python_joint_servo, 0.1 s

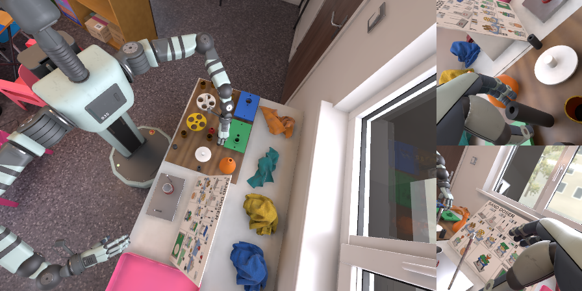R joints 126 75 18 83 -26 -59 -66, 471 -349 977, 2 67 -75, 66 55 51, 81, tips 13 -10 103, 18 89 104, 3 90 105, -11 90 102. L joints 98 63 59 94 31 -14 -107, 505 282 842, 0 0 -100, -61 80 0, 41, tips 13 -11 105, 20 -65 105, 5 -65 106, -9 -34 55. Torso joints 729. Base. Camera 672 -111 1829, -14 33 -93, 79 60 10
right.servo_j([2.193, 1.305, 0.310, 1.450, -0.449, -1.024, -1.151])
right.gripper.move(0.081)
right.move_thumb(0.013, -0.010, 0.103)
right.move_index(0.018, 0.089, 0.104)
right.move_middle(0.003, 0.090, 0.105)
right.move_ring(-0.011, 0.090, 0.102)
left.servo_j([1.707, 1.095, 1.032, 1.649, 0.536, -0.244, -1.863])
left.gripper.move(0.041)
left.move_thumb(0.013, -0.011, 0.105)
left.move_index(0.020, -0.065, 0.105)
left.move_middle(0.005, -0.065, 0.106)
left.move_ring(-0.009, -0.034, 0.055)
torso.move(0.729)
base.move(0.000, 0.000, 0.000)

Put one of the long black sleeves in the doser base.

right.servo_j([2.194, 1.306, 0.309, 1.450, -0.449, -1.024, -1.151])
left.servo_j([1.695, 1.092, 1.028, 1.643, 0.521, -0.242, -1.866])
left.gripper.move(0.035)
left.move_thumb(0.013, -0.018, 0.104)
left.move_index(0.020, -0.061, 0.105)
left.move_middle(0.005, -0.061, 0.105)
